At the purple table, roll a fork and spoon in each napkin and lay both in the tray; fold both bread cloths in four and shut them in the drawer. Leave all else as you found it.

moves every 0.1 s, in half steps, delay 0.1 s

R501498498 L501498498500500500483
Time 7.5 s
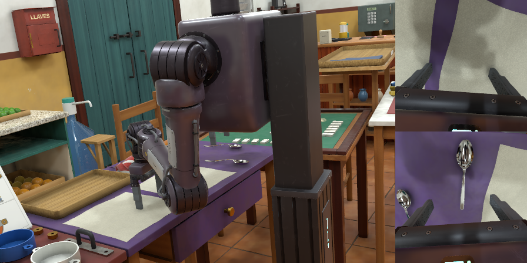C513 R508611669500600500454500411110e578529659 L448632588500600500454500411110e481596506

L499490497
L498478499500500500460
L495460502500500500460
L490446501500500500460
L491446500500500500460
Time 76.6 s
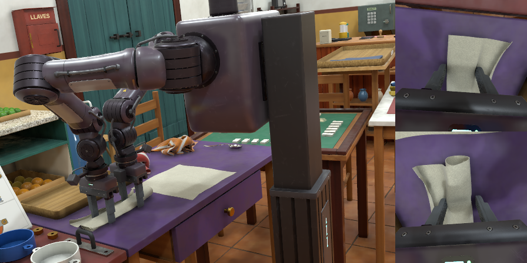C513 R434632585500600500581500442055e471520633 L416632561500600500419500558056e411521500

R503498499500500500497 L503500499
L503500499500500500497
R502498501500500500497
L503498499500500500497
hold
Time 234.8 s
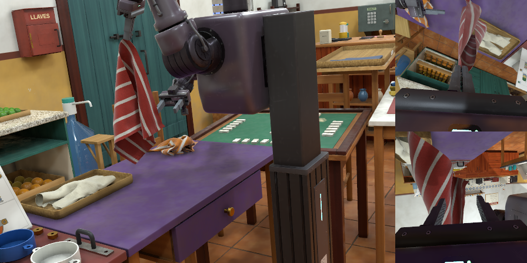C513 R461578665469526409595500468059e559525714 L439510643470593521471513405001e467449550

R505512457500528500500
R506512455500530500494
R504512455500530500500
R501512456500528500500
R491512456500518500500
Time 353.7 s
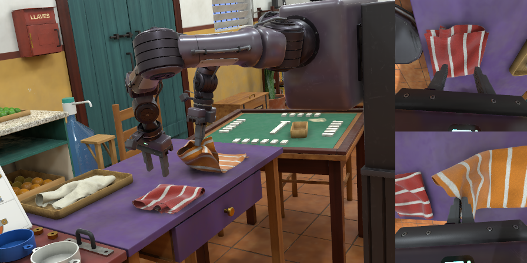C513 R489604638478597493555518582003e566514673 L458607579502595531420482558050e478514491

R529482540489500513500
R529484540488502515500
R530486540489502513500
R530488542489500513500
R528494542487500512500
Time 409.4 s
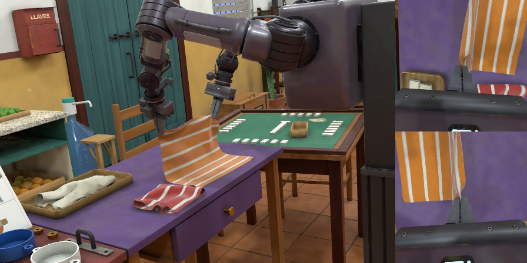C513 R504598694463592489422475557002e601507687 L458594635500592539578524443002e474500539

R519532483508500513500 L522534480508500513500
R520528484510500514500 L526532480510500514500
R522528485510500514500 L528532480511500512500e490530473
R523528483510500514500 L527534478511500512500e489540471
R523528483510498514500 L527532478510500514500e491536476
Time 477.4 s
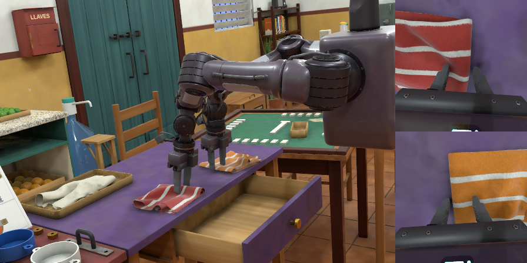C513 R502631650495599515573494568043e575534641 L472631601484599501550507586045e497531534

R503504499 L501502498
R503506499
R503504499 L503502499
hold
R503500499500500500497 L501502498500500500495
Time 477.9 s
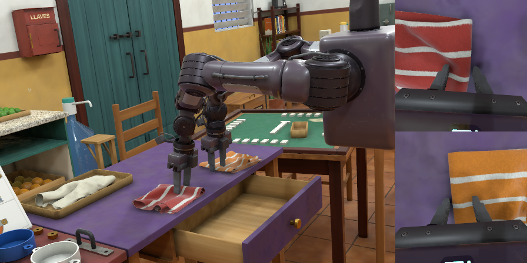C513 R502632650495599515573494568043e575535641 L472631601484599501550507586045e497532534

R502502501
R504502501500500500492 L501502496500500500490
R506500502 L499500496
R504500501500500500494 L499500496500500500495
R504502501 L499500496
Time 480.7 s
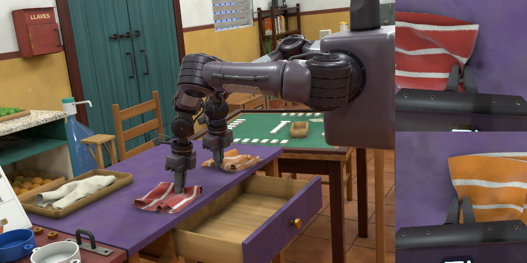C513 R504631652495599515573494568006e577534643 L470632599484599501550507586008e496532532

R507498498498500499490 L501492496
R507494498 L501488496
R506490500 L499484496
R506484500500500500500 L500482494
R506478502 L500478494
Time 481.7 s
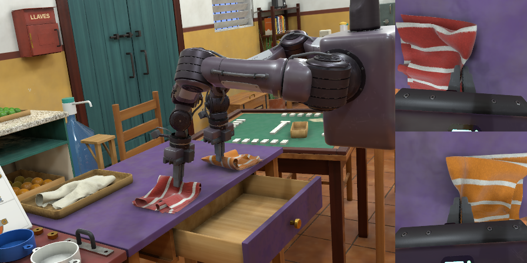C513 R505626653495599514573494568003e579531644 L469626598484599501550507586003e496528530

hold
hold
hold
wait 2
R499506497 L502506501
R497514497503500499500 L503514503
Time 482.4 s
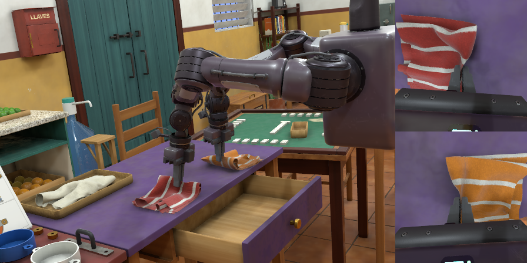C513 R505626653495599514573494568003e579531644 L469626598484599501550507586003e496528530

R495516496 L505518504
R496514494 L503516503
R499508496 L504508501
hold
hold
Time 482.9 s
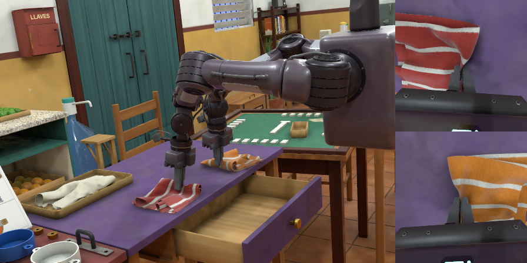C513 R504629652496599515573492568003e576533642 L470629599484599501550507586003e496530532

hold
L501498498
hold
hold
L503500499
hold
L503498499
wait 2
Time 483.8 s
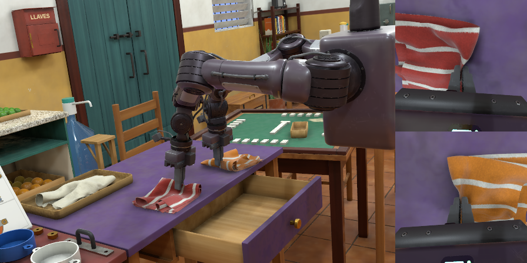C513 R504629652496599515573493568003e576533642 L470628599484599501550507586003e496530532

hold
R503498499500500500540 L501498498500500500540
R503498499500500500540 L501498498500500500540
R503498499500500500540 L503500499500500500540
R503498499500500500540 L503500499500500500540
R503498499500500500540 L503498499500500500540
R503498499500500500540 L501498498500500500540
R503498499500500500540 L501498498500500500540
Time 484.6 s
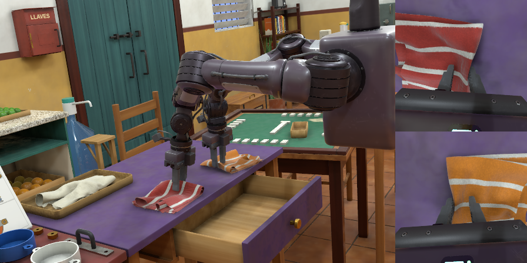C513 R504629652496599515573493568043e576533642 L470629599485599501550507586042e496530532

R503500499500500500529 L503498497500500500530
hold
hold
hold
hold
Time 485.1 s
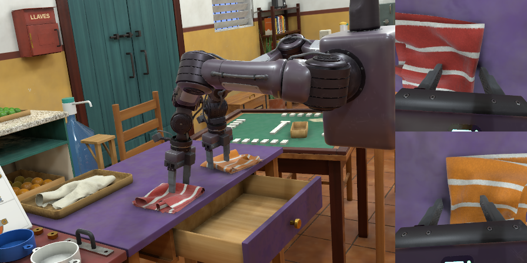C513 R504629652496599515573493568072e576533642 L470628599485599500550507586072e496530532

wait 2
R504496499499500502500 L503502499502500501500
L503506499503500499500
R506496502499500504500 L503506497505500498500
R508498503496500505500 L503502497505500498500
R509500503 L503502499505500498500
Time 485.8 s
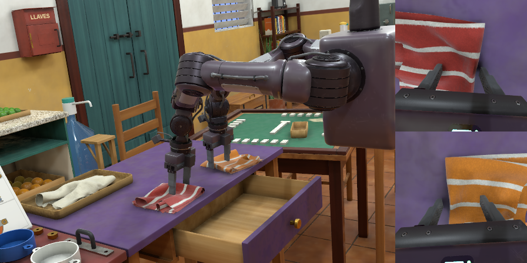C513 R505629653493599513573496568072e579533645 L470630599486599503550504587072e495531530

R508502503497500501500 L502504501
R504506501 L501506498
R503508499499500502500 L501508496
R503506499 L501506496
R503502499 L503504499
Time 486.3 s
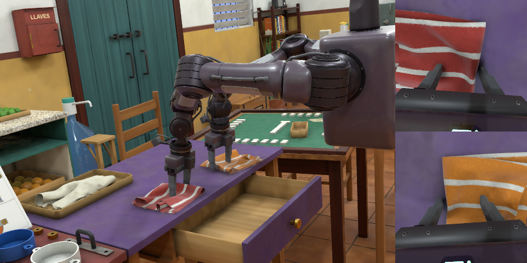C513 R505631653492599512573497568072e580534646 L470632599487599505550503587072e495532529

L503500499
R503500499
hold
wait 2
R503500499 L501502498
R503502499 L501504498
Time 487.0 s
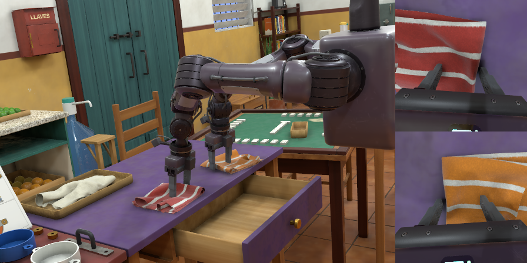C513 R505631653492599512573498568072e580534646 L470632599487599505550503587072e495533529

R503504499 L501506498
hold
L501506498
R500502500500500500494 L501506498503500499494
R504504501 L499506496
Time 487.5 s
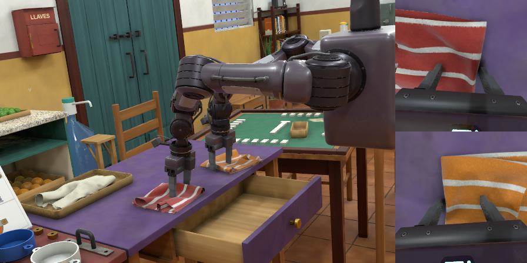C513 R505632653492599512573498568072e580535646 L470632599486599504550503587072e495533530

R506502502500500500488 L498506493502502501488
R507502505 L498506493
R507502505500500500483 L499506496501500498493
R505504504 L498506493
R505504504500500500492 L500506494503500499493
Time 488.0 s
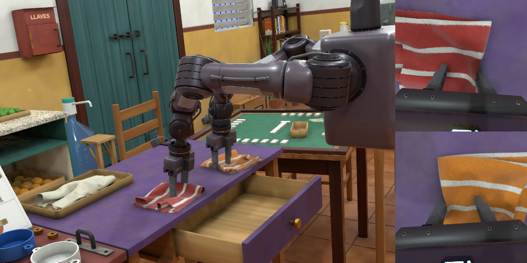C513 R506632654492599512573497568054e580535646 L469632598486599504550503587053e494533529

R507504505 L498506493
R506504502499500502494 L500506494503500499495
R507506505 L498504493
R508506503498500499494 L498506493500500500493
R509506503 L499506491
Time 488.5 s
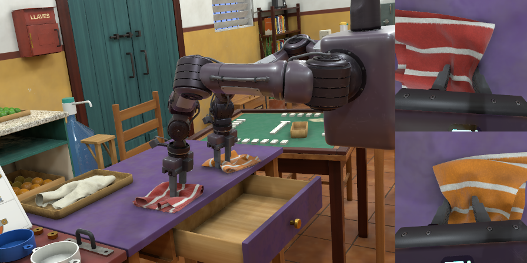C513 R508632656492599512573497568035e582535647 L468632596486599505550503587034e494532527

R508506503500500500494 L498506493501500498495
R509508505 L499506491
R508508503500500500494 L498506493500500500493
R509508505 L499506491
R508508503497500501493 L500506494500500500495
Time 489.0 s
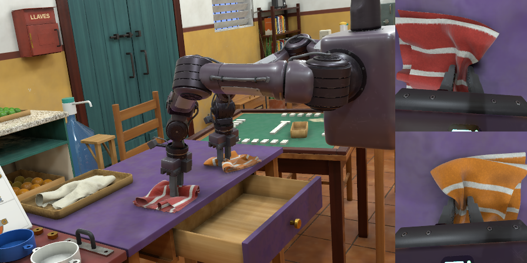C513 R509632657492599513573497568023e583535648 L467632595486599505550503587022e493532526

R509508505 L499506491
R509508503500500500491 L499506491501500498491
R511508506500500500492 L495506490500500500491
R511508506 L496506488500500500494
L497506490500500500494
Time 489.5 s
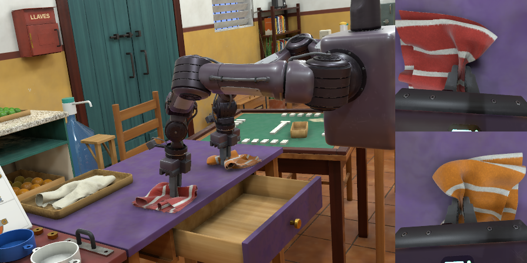C513 R510632658492599512573498568009e584534649 L466632593486599505550502587008e493532524

R508508503
hold
R506508500501500498495
R506508500501500498495
R506508500501500498495
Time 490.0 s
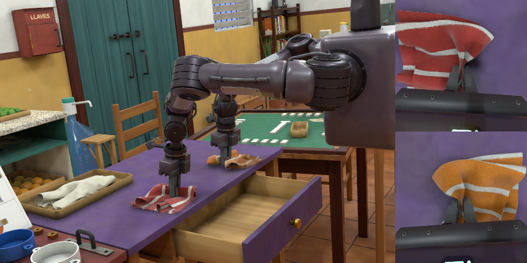C513 R510632659492599512573498568009e585534650 L466632593487599506550502587008e492532523

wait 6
R506506500 L501504496
hold
R504504501 L501502496
R504500501 L501500496
R504498499 L501496496
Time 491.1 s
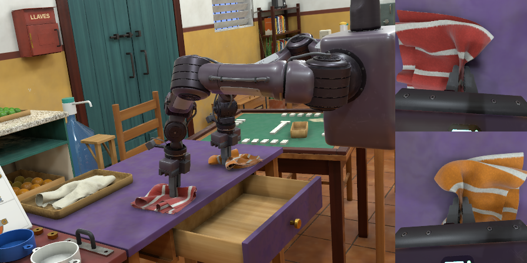C513 R511632659492599512573497568005e585534650 L466632593487599505550502587008e492532523

R504494499 L501492496
R506488500 L501488496
R504484499 L501484496
R504480499 L501480496
R504478501 L501478496
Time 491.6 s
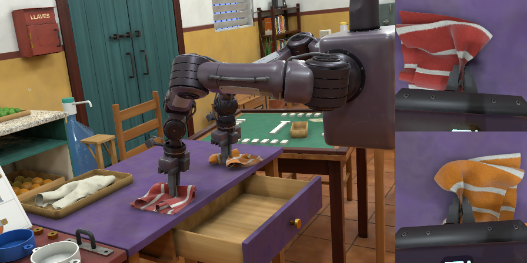C513 R511629659492599512573497568005e586532650 L466629592487599505550502587008e492530522

R506478502 L499478496
R506476502 L500476494
R506474502 L500474494
R506482500 L500484494
L499494496
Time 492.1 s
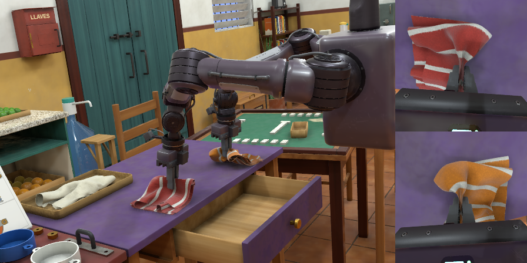C513 R512623660493599512573497568005e588529651 L465623591487599505550502587008e492527520

hold
hold
hold
R504492501499500502500 L501492496
R506484502 L500484494
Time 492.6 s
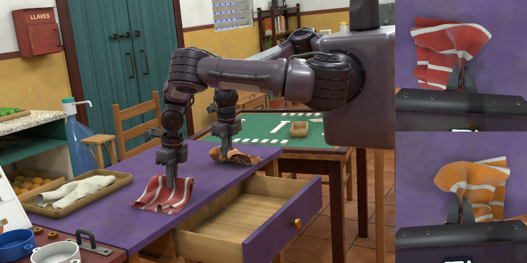C513 R512623660493599512573497568005e588529651 L465623591487599505550502587008e492527520

R508474503 L499474491501502498500
R511466504497500501500 L498466489
R513462507497498501500 L497462486503502499500
R513460507497498501500 L495460485
R513460505497498501500 L496462486503502499500
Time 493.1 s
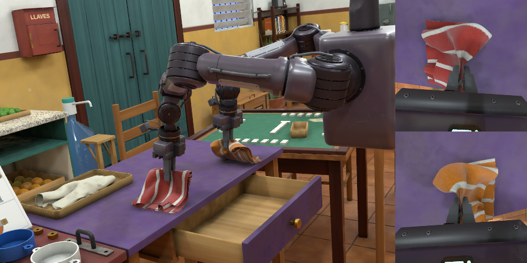C513 R514616662491599511573499569005e592526653 L464616589488599506551501586008e492523516

R513460505 L498460487
R513460500500496500500 L501460485
R514460497500496500500 L503460486500502500500
R514460497500496500500e510470495 L503460484
R513460498500494500500e509464493 L503458486
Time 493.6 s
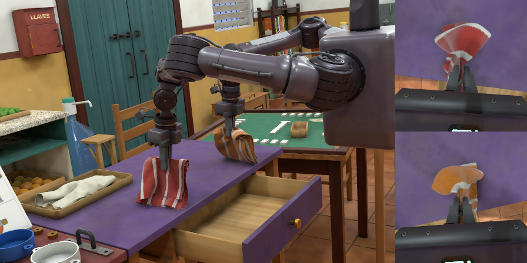C513 R517605662490599510571500571005e597521655 L463605585488599507552500585008e492519510

R514460497e508472494 L505462485e508478496
R514464497500496500500e508480496 L505464487500502500500e509472499
R511472500500496500500e504484495 L503472491e508476501
R507482498e500486494 L503482492e507484505
R505492498 L501490496
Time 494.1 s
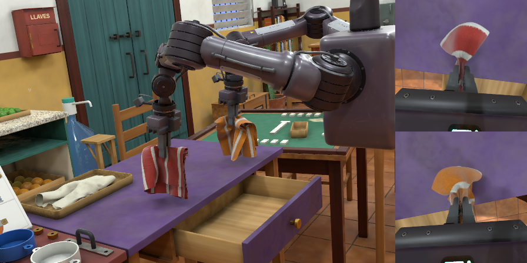C513 R520595662489599509568500574005e601513654 L464595582489599508553500585008e494512507

hold
R503498499
hold
hold
hold
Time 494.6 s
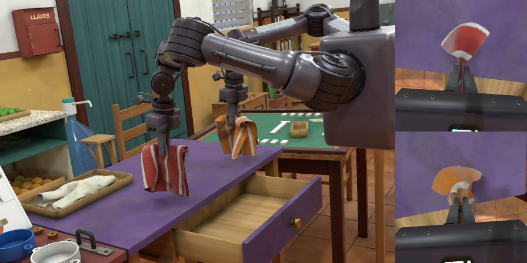C513 R521594662490599509567500574005e601512653 L463594582489599508553500585008e494511507

hold
R510500497500498500500 L506500489
R518500496 L511500481
R531498492500496500500 L517498470
R542498490500494500500 L519498460500502500500
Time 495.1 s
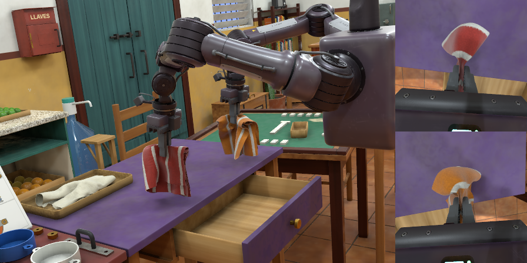C513 R522594662490599509567500574005e603512654 L464594580489599508553500585008e494511504

R546500491 L521500454
R548500492500496500500 L523502453
R548500490500494500500 L522500455
R548500490500494500500 L521500454500502500500
R548500490500494500500 L521500452
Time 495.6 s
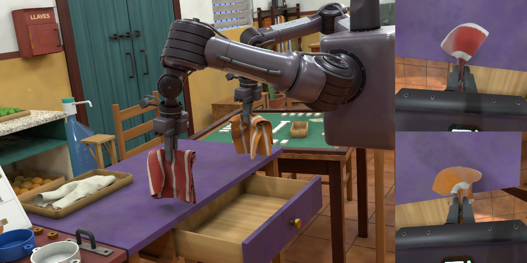C513 R536595659489599509563500578005e618512659 L470595567489599508554500584008e494512489

R548500490500494500500 L523502453
R548500490500494500500e537502505 L523500453498502499500e509500463
R548500490e537500503 L522500455
R548502492498496499500 L520502456
R545506493498494499500 L519506454500502500500
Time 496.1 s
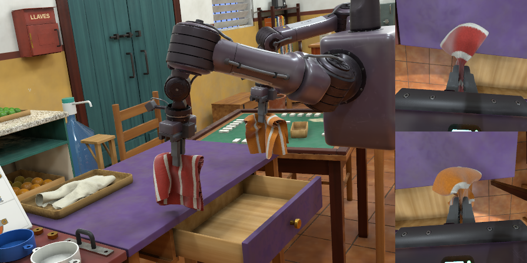C513 R547595657488599508559500581005e628513660 L475595555489599507556500583008e496513479

R543514492 L516514455
R539520493 L513520458
R537524496 L510524459
R537528496 L508528458
R538528494 L508528458
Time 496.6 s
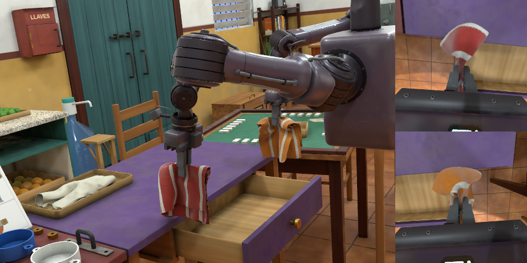C513 R559600655488599507557501582005e638518661 L479600543489599508556500583008e499518467

R537526496 L510526459
R536526496 L510526459
R534524495 L509524463
R525518496 L506518472499500502500
R517512500 L505512480
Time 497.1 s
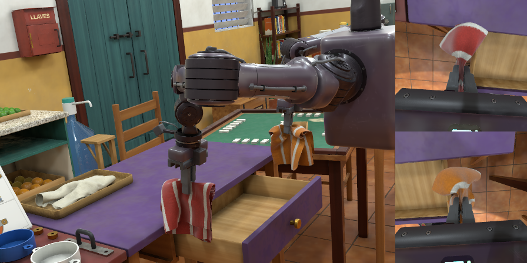C513 R569608654488599507557501582005e648525661 L481608532489599508556500583008e503527455

hold
R504500499 L501500496
hold
R501498498502500501500 L503498499
hold
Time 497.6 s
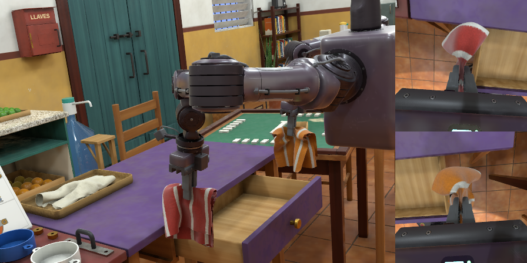C513 R570609654488599507557501582005e649526661 L481609530488599507556501583008e504528454

hold
R503498499
hold
hold
hold
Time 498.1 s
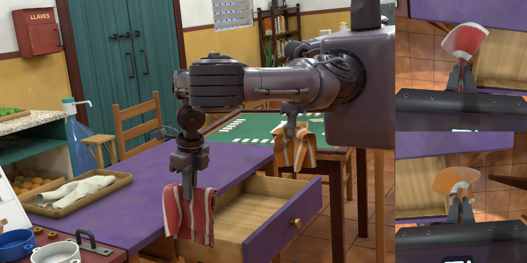C513 R570609654488599508557500582005e649526661 L482609530488599507556501583008e504528454

hold
hold
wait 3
R503506503 L501504496
R508512507 L501510496
R511520510 L502520494
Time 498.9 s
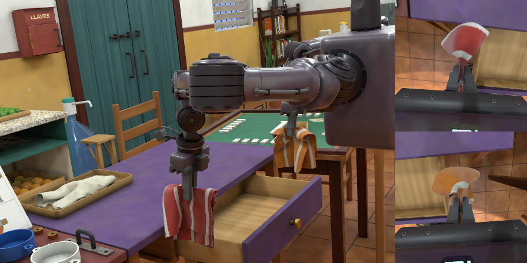C513 R571610655488599508557500582005e650527661 L481610530488599507556501583008e504528454

R514526514 L502526494
R514530515 L503530492503498499500
R512532515 L503532492
R510536508 L504536495500500500500
R506538502 L502536501
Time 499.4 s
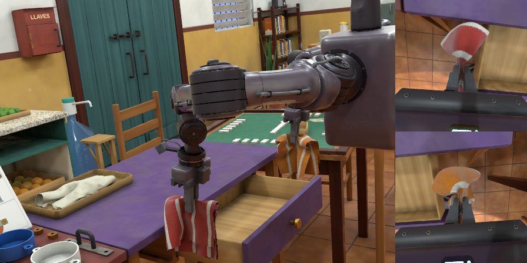C513 R574618658488599508557500582005e652530661 L482618528489599508556499583008e504531453

R501538498 L503538503e490512509
R498538495e479514505 L504538501e491520507
R494534492e480518508 L507534505e493518508
R492528487500500500500e478512507 L509528510e490514511
R487520478 L514520515
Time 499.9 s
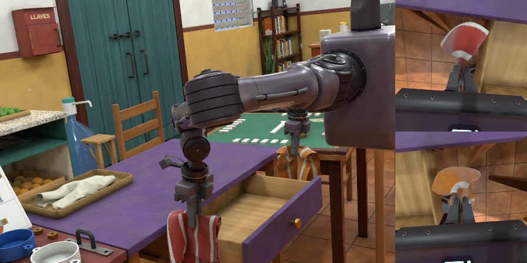C513 R573630657489599508557500582005e648534662 L483629530489599508556500583008e501535456

R483512471 L518512521
R480506467 L519506524
R479504465 L519504524
R479506465 L519506524
R479506465 L519506524
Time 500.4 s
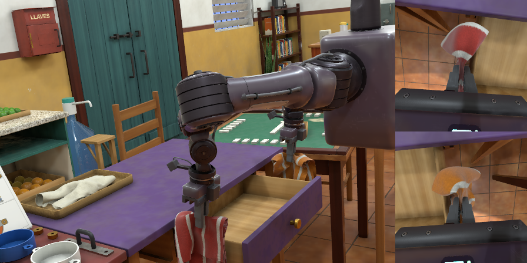C513 R567632649489599508557500582005e641533664 L487632536489599508556500583008e498535461

R476506466 L521506524
R478506467 L521506524
R478506467e451496500 L520508526
R480510465 L522510527
R480512467 L522512529
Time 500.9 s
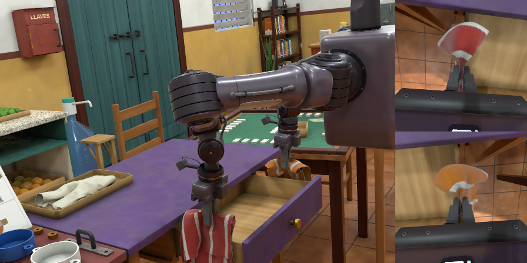C513 R560635639489599508557500582005e626533664 L493635544489599508556500583008e493535472

R480512467 L522512529e485500541
R479512469 L522512529e486496544
R482512472 L521512524e488504538
R487510478 L517508519e492508529
R491506484 L512504513e495504520
